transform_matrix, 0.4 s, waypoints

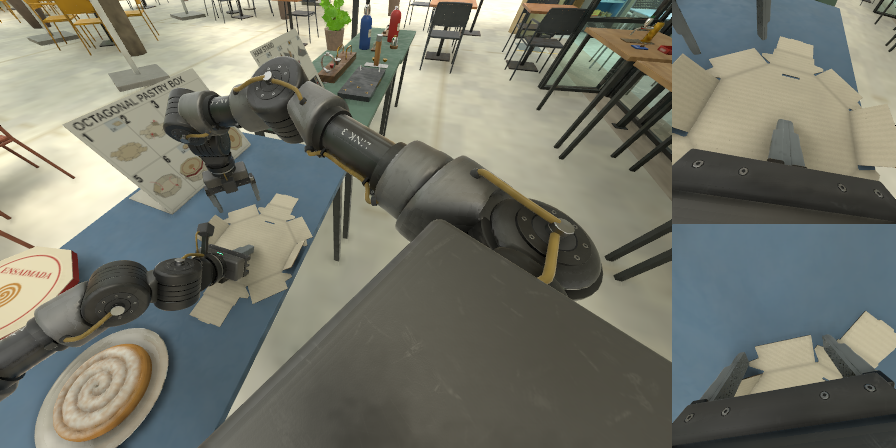R 665 -163 835, 0 0 -100, -28 -96 0, 103. L 504 -99 817, 37 -68 -63, -88 -48 0, 0. Base. Camera 105 -51 1336, 46 -43 -78, -68 -73 0
right matrix: 0.959 -0.284 -0.004 0.665 -0.284 -0.959 0.003 -0.163 -0.005 -0.001 -1.000 0.835; gripper: 0.103
left matrix: 0.306 -0.876 0.373 0.504 -0.551 -0.482 -0.681 -0.099 0.777 0.002 -0.630 0.817; gripper: 0.000
base: 0.000 0.000 0.000

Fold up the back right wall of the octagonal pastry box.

right matrix: 0.960 -0.282 0.001 0.666 -0.282 -0.960 0.002 -0.163 0.000 -0.002 -1.000 0.812
left matrix: 0.310 -0.876 0.369 0.504 -0.559 -0.482 -0.675 -0.099 0.769 0.003 -0.639 0.812
